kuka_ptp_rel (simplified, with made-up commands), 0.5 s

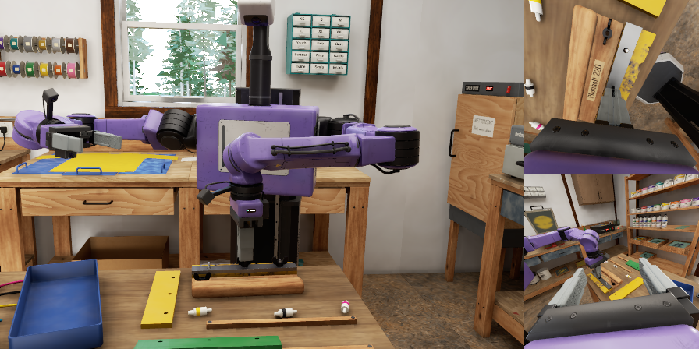R joints 137 93 48 110 153 64 -100, 481 -266 274, 32 95 -7, 95 -31 5, 94. L joints 93 28 86 99 59 106 -29, 478 54 56, 0 0 -100, -91 -42 0, 3. Torso joints 648. Camera 1383 242 413, -97 -17 -20, -17 98 2

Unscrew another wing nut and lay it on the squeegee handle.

R: PTP_REL {A1 -0.35, A2 -0.03, A3 0.18, A4 0.06, A5 0.09, A6 -0.12, A7 -0.15}
L: PTP_REL {A1 -6.83, A2 -0.12, A3 7.53, A4 0.01, A5 -9.03, A6 7.43, A7 59.42}
L: GRIP(0.0)
SET_torso({t1 1.1})
